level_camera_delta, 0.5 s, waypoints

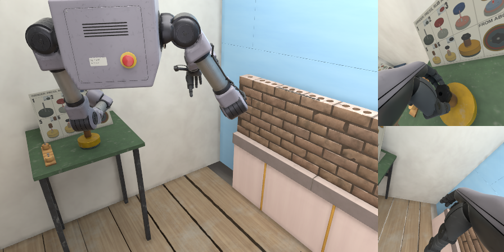R -7 448 1335, 1 100 4, -2 -4 100, 96, tips 15 -12 123, 26 105 124, 5 106 125, -16 106 122, -40 102 103. L -597 639 1349, 0 100 -1, 95 0 -31, 41, tips 13 -18 124, 23 -74 125, 5 -75 125, -12 -41 58, -27 -38 53. Base. Camera 1607, -2 44 90, 100 4 0

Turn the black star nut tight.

R500500500500500500500 L502506496500619499485t507457484i498521494m500521493r500499498l500498497 B500500500
